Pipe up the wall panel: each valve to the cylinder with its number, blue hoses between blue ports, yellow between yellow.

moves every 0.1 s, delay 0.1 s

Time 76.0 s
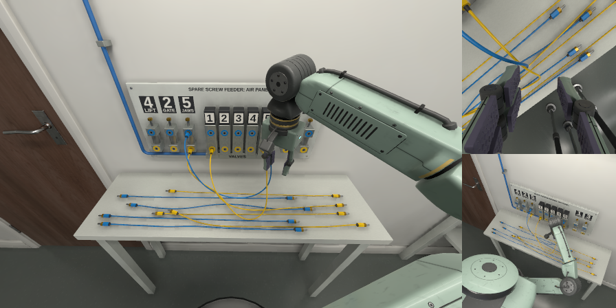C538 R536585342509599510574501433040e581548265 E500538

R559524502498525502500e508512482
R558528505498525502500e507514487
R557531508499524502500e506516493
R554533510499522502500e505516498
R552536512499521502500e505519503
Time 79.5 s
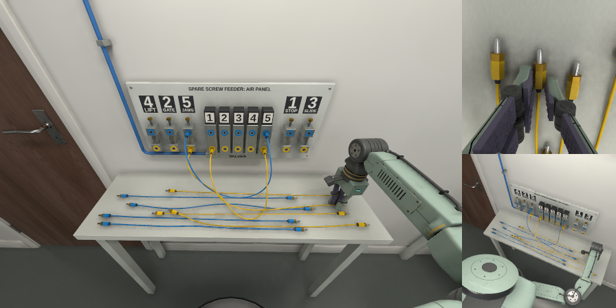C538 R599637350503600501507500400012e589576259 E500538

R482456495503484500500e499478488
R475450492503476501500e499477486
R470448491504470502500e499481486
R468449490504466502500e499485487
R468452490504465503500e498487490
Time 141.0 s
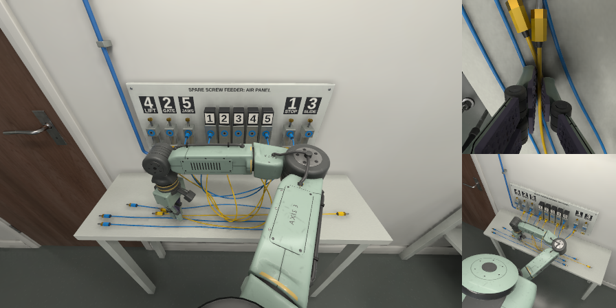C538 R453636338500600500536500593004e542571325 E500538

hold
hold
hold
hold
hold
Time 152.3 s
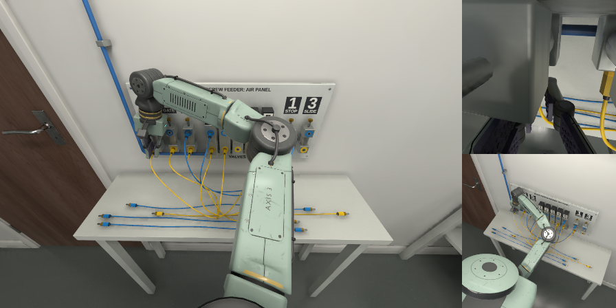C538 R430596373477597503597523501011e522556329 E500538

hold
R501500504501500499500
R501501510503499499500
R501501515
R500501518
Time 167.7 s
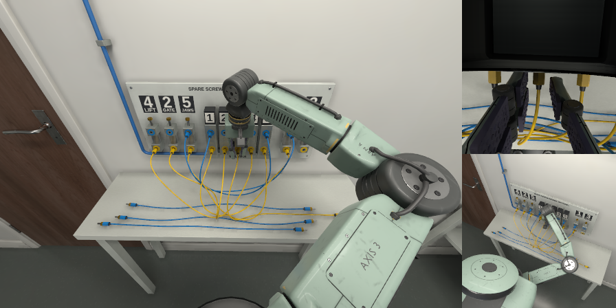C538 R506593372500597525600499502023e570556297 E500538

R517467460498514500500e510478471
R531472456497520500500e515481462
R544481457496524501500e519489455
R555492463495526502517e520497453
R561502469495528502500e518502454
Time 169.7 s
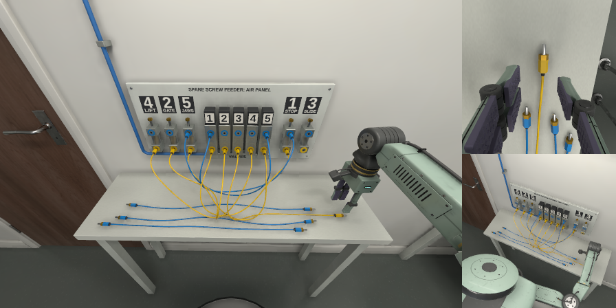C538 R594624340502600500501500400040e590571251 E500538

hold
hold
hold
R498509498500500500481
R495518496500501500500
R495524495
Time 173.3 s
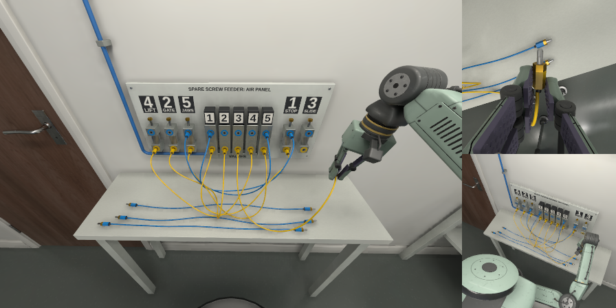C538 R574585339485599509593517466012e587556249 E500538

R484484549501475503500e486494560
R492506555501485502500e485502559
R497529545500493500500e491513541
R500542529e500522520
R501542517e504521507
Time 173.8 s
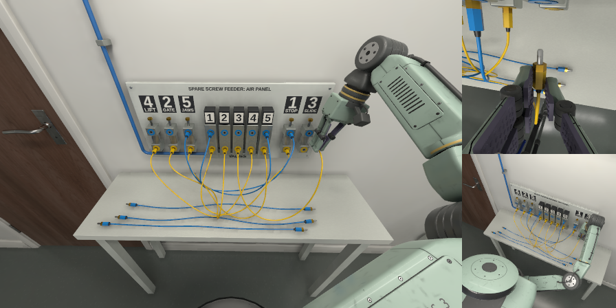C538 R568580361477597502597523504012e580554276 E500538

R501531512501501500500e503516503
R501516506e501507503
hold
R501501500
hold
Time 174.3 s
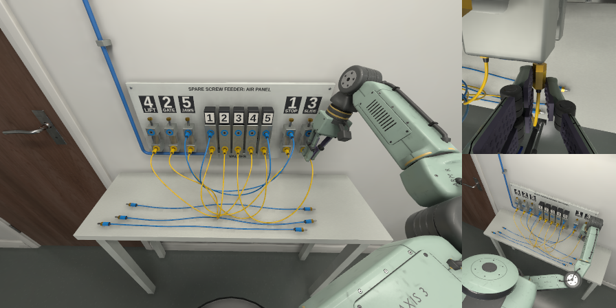C538 R568593367477597503597522504012e581561279 E500538

hold
hold
R500502503500501500500
R500503506
R500505508499501500500
R500504508
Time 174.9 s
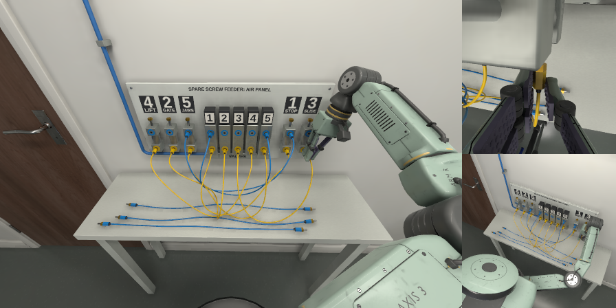C538 R568594368477597503597522503012e581561280 E500538

R500502509501500500500
R501501511502500500500
R500501515503500500500
R501501517503500499500
R501501517
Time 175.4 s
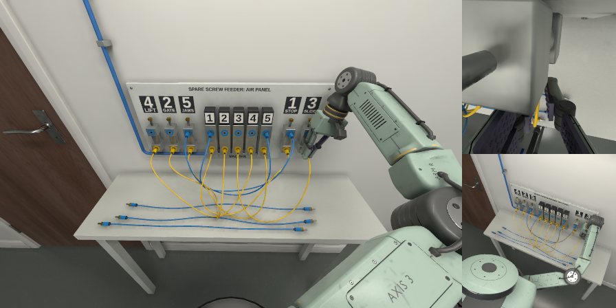C538 R568595373477597503597523503012e579562285 E500538

R501501514
hold
R501502512
R500501505503502500500
R500500498501502500500
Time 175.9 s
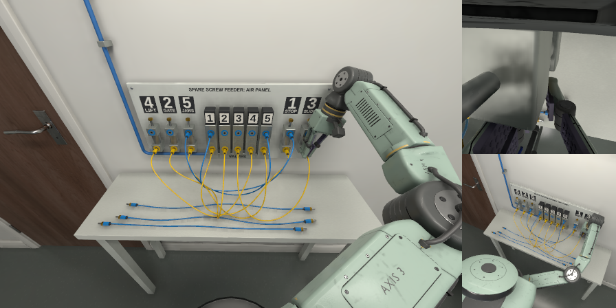C538 R568595374477597502597523504012e578562287 E500538

R500500497e503497492
R500500497
hold
hold
R500500497499500500511
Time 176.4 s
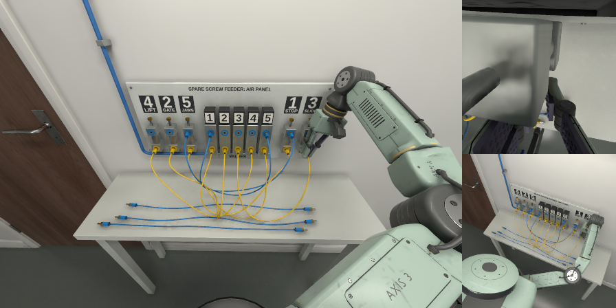C538 R568595373477597503597522502012e579561284 E500538

hold
hold
hold
hold
hold
R502493495
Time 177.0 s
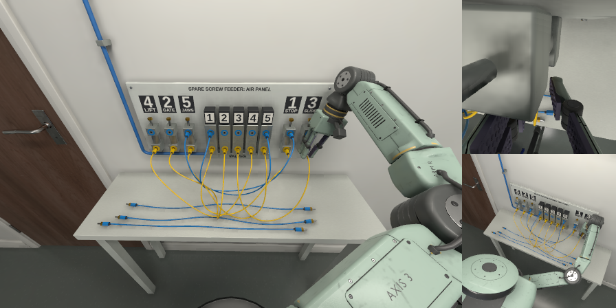C538 R568595372477597503597523502023e579561284 E500538

R505482487
R508477472500506499500
R510483457500517497500e515488452
R511495448499526496500e517490439
R509509449499531496500e514495437
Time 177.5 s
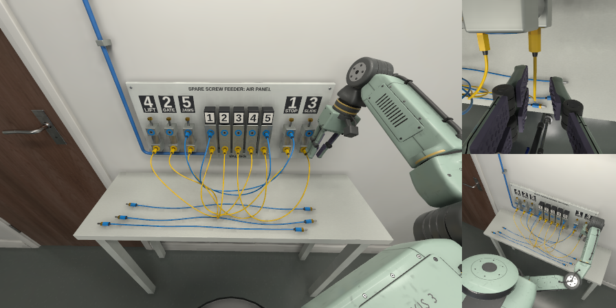C538 R571588362480598505598520492023e582558274 E500538

R506520454498534496484e510500441
R505526458497535496500e505499448
R505528462497534497500e501497456
R504531466496533497500e499498462
R502534470496533497500
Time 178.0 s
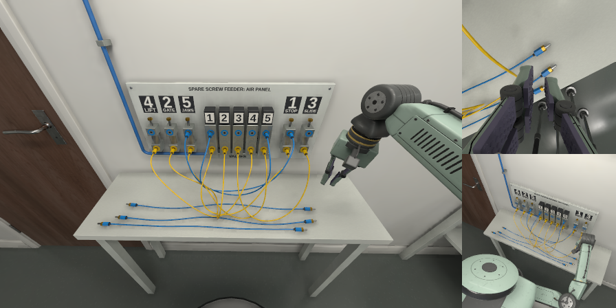C538 R574597339492599510578512439008e587556245 E500538

R500538474495534497500
R498542477495534498500
R495548480495534498500e500502490
R489548489496529499500e501503502
R482544503497522499500e503504517
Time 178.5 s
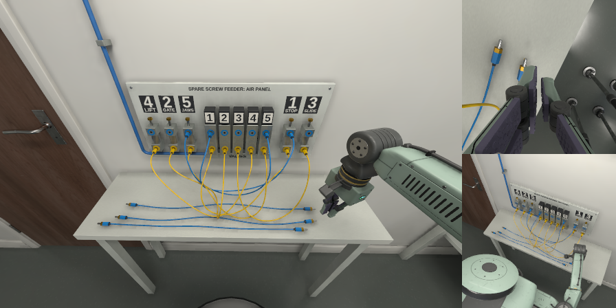C538 R574617326502600504531503405004e586557234 E500538

R478530515498513500530
R479514521499506500500
R485503517
R493499509
hold
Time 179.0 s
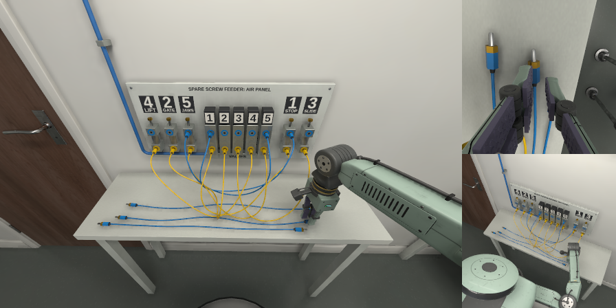C538 R565631332503600500509499400018e587559245 E500538

hold
R500500500
hold
hold
R499507500500499500487
R499513501500498500500
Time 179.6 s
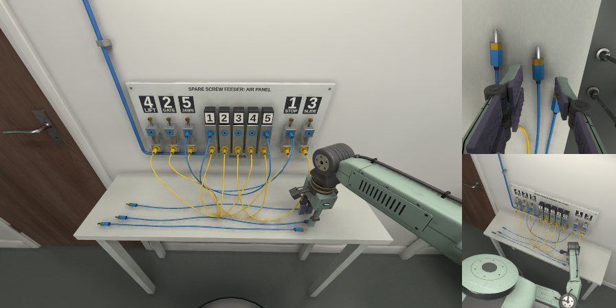C538 R564631332503600500509500400034e587559246 E500538

R499515501
R500511500
R500508500
R500505500
hold
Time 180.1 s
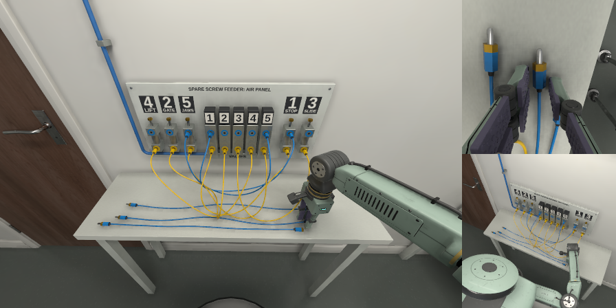C538 R564636333503600500511500401021e588562247 E500538

R500503500500500500479
hold
hold
hold
hold
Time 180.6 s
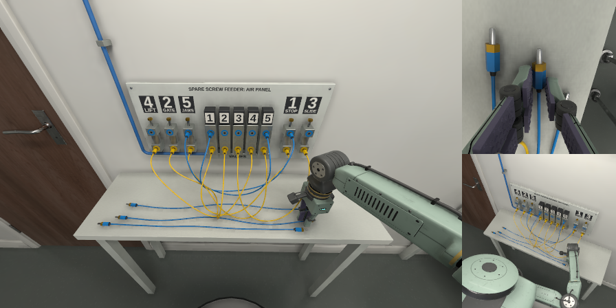C538 R564637333503600501510501401013e588563247 E500538

hold
hold
R500502498
hold
hold
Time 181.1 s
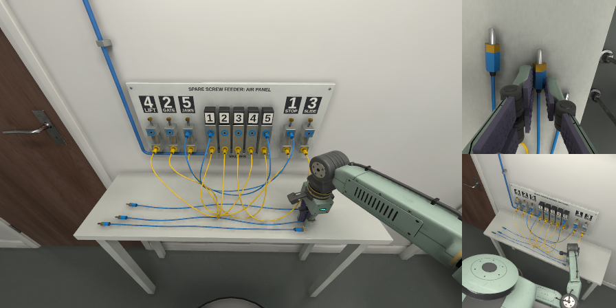C538 R564637333503600501510501401012e588563247 E500538

R502490496e498491496
R503475492499499500500e496484491
R501458489500495500500e494479485
R495449488500489500500e493479485
R484445495499481500500e493479496
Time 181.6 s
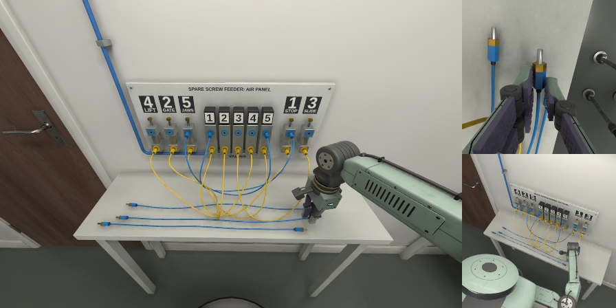C538 R564624329503600501515501401012e587557243 E500538

R474444504499474500500e494481510
R466444512499468500500e494482522
R463446516499466501500e494484528
R462450519499465501500e493486534
R462454521500465500500e494494540
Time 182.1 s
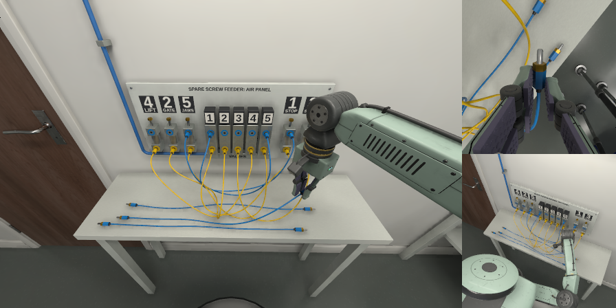C538 R550597333502600502561500420012e583548248 E500538

R460458525500465500500
R458462530500465500500
R458468537500466500500
R458473542500467500500
R462483545500471500500e473495554
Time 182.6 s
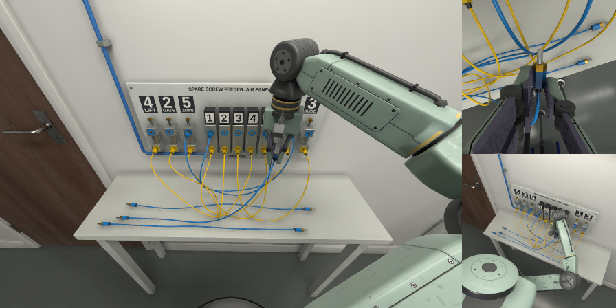C538 R529577348501600502595500470012e577544272 E500538

R470493545501477500500e474498546
R482502538501485500500e480503534
R491506530501491500500e487506524
R497506517e494504511
hold
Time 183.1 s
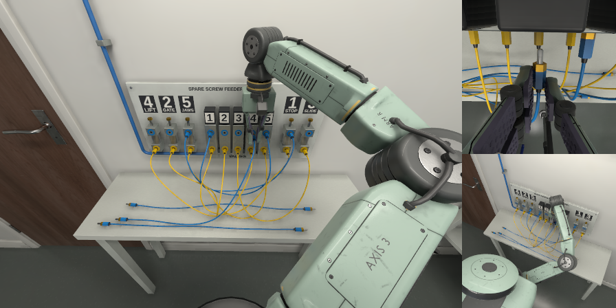C538 R518575367500600502600500501012e566544294 E500538

hold
hold
R501502503500499501500
R501504506500497501500
R501504508
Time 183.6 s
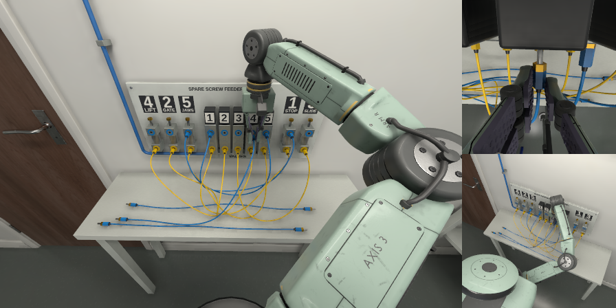C538 R518576368500600503600500502012e565544295 E500538

R500504508
R500502509
R500501512501499499500
R501501515503499499500
R501501517
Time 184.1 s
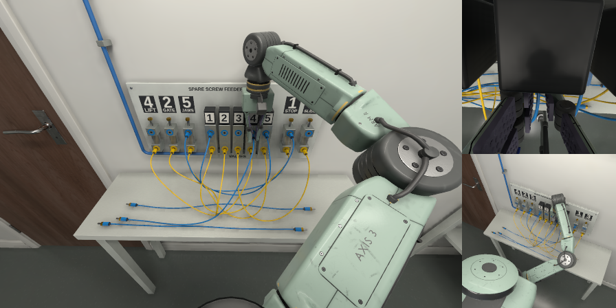C538 R518577373500600502600500504012e564546298 E500538

R501501517
R501501514503500500500
R501501514
R501501512
R501500504503502500500
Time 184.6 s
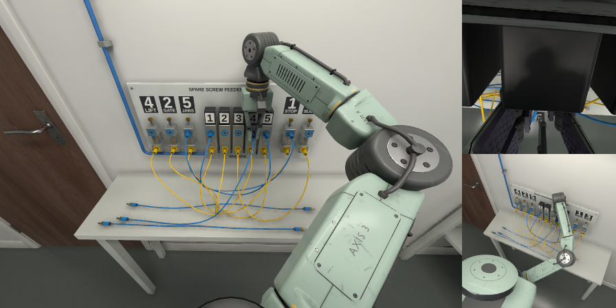C538 R518577375500600502600500506012e562546301 E500538

R500500497501502500500e504496493
R500500496
R500500496500501500500
hold
hold
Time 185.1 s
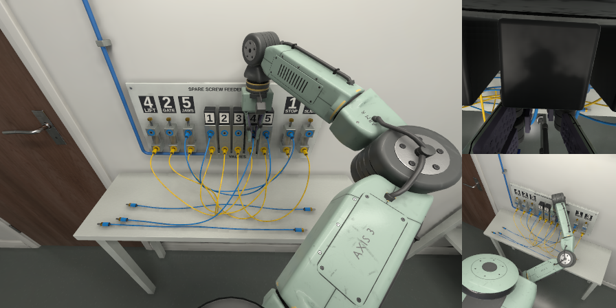C538 R518577374500600504600500504012e563545299 E500538

R501499497499500500511
hold
hold
R500500499
hold
hold
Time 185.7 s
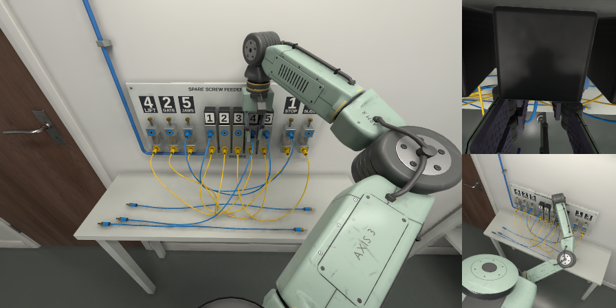C538 R518577373500600503600500504023e563545299 E500538

R498493496500499500500
R496481490500498500500
R485474482500494500500
R468477476500490500500e493487498
R452488474500486500500e490489503
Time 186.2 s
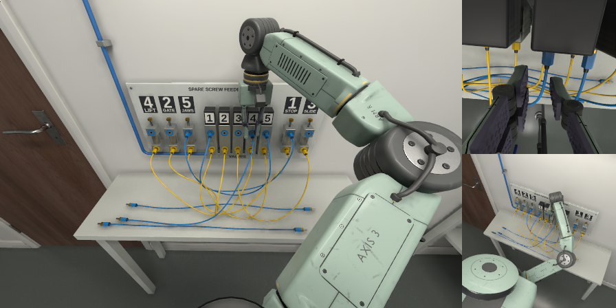C538 R514570368500600503600500509023e562543298 E500538

R443499473500483500500e488494509
R442508474499481500500e487500514
R442513476499480501500e484503518
R442516477499479501517e482505521
R441518477499478501500e478506524
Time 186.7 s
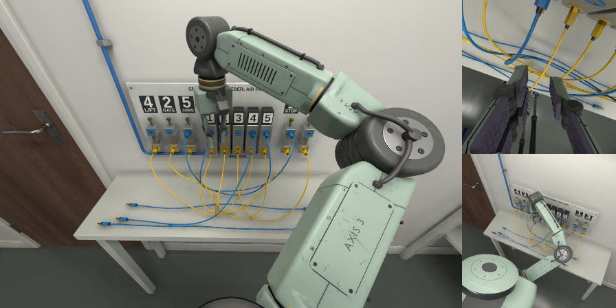C538 R485571355499600503592500540023e556540302 E500538

R443520478500477500500e475506525
R442522479500476500500e471507526
R442523480500477501500e468508526
R442524481499477501500e464509526
R443526482500477501500e461511526
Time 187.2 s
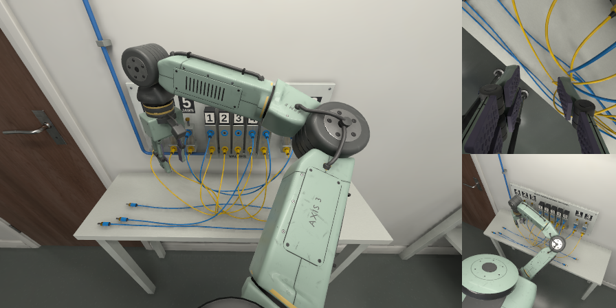C538 R456582344498600502568500573040e542543315 E500538

R445528484500477501500e459513524
R445531485500477501500e457515523
R447533488500479500500e456517520
R447537490500480501500e455519518
R451540493500481501500e457522515
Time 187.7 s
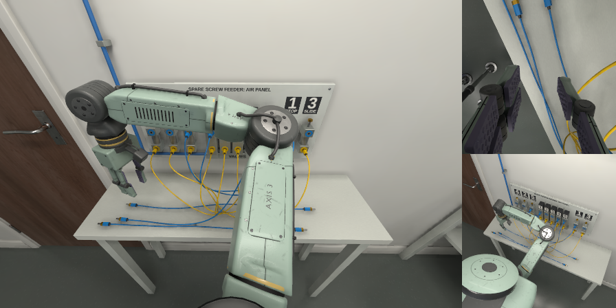C538 R427597336498600501534500594040e520549327 E500538

R455543496500483501500e460524513
R461545499500485501500e465525510
R471543501501488501500e474523507
R482537502501492501500e485520505
R492525502e494513503
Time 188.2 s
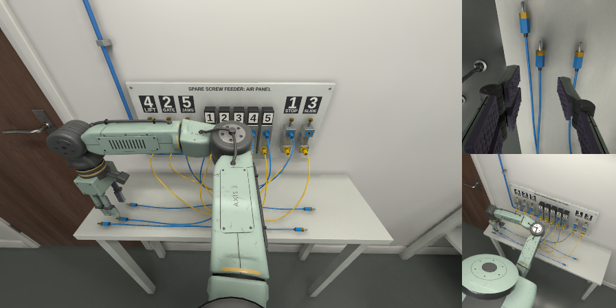C538 R408619334498600500507500600040e500561333 E500538

R498512501500499501500
R500503501
hold
hold
R504508503492502500481
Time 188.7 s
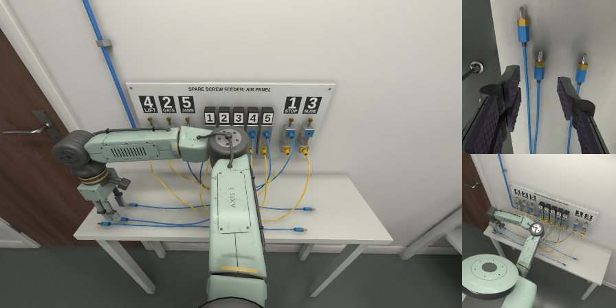C538 R406624334497600500505500600040e498565334 E500538

R508517504484504501500
R509523504484504501500
R506522500489503501500
R502517498
R501514499e502505500
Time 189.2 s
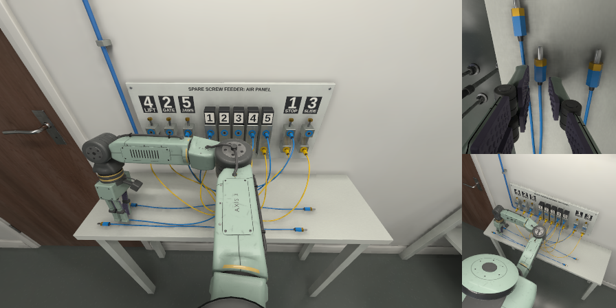C538 R409633335495598480510520597021e502575336 E500538

R500509499500500500500
R500505500500500500479
R500503500
hold
hold
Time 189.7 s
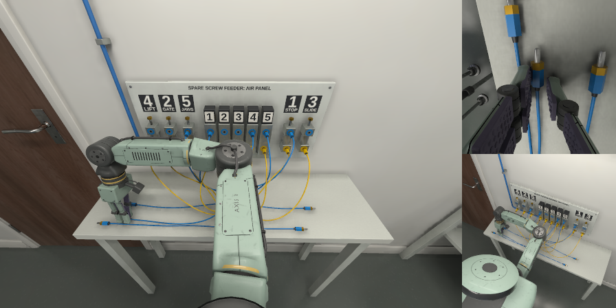C538 R409635335495598480510521597014e502575336 E500538

hold
hold
hold
hold
hold
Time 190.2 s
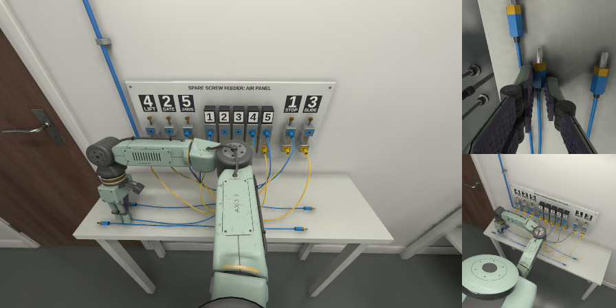C538 R409635335495598480510521597012e502576336 E500538

hold
R502488503501503500500
R504473507501508500500
R508457510502516499500e512473496
R511449512503524499500e514465494
